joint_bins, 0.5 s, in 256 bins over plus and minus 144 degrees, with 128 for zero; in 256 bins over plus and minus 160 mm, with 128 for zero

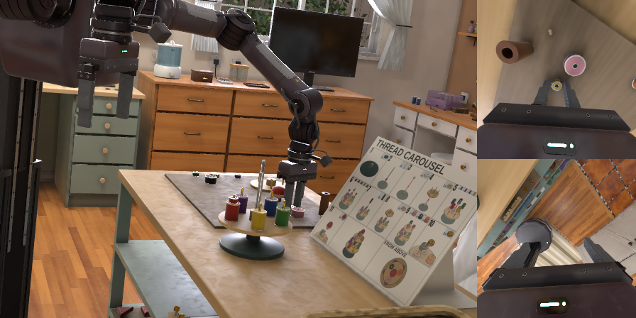R joints 6 126 -2 128 -69 31 131, 367 -353 340, -1 0 -100, 0 -100 0, 110. L joints 85 55 -122 69 -54 9 -101, 512 463 26, 0 0 -100, -47 -88 0, 28. Torso joints 822. Base. Camera 914 -1335 542, -30 93 -22, 94 33 13

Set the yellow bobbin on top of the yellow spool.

128 128 128 128 128 128 128 255 128 128 128 128 128 128 128 1 128 128 128 128
